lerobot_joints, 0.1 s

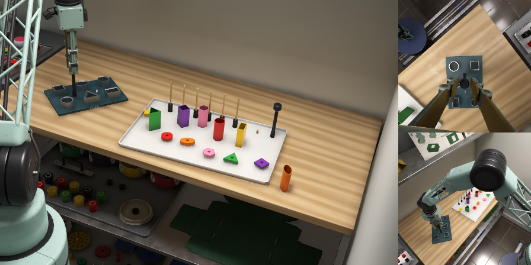R joints -24 42 93 0 46 -109, 789 343 999, 0 0 -100, 73 68 0, 38. Torso joints 151. Base. Camera -692 -731 1987, 76 29 -57, 40 -91 7
{"j1.pos": -24.2, "j2.pos": 41.7, "j3.pos": 92.8, "j4.pos": 0.1, "j5.pos": 45.5, "j6.pos": -109.0, "grip.pos": 22, "t1.pos": 151.3, "forward.pos": 0.0, "left.pos": 0.0, "turn_left.pos": 0.0}

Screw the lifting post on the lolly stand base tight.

{"j1.pos": -24.3, "j2.pos": 41.7, "j3.pos": 92.7, "j4.pos": 0.1, "j5.pos": 45.6, "j6.pos": -129.0, "grip.pos": 22, "t1.pos": 151.3, "forward.pos": 0.0, "left.pos": 0.1, "turn_left.pos": 0.0}
